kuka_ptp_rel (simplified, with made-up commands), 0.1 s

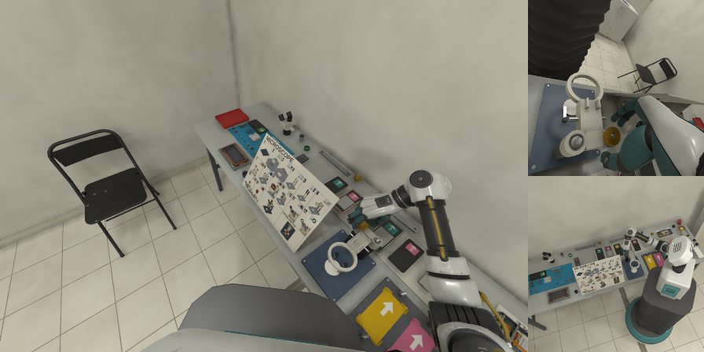R joints 16 33 99 74 -108 -75, 401 -301 185, 0 0 -100, -9 100 0, 51, tips 15 14 124, 24 79 126, 7 79 126, -10 40 66, -22 39 59. Torso joints 444. Base. Camera 69 3 783, 65 7 -76, 10 -99 0

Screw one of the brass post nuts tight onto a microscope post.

GRIP(40.7)
SET_thumb({thumb_x 0.0, thumb_y 1.5, thumb_z 0.0})
SET_index({index_x 0.0, index_y -1.2, index_z 0.0})
SET_middle({middle_x 0.0, middle_y -1.5, middle_z 0.0})
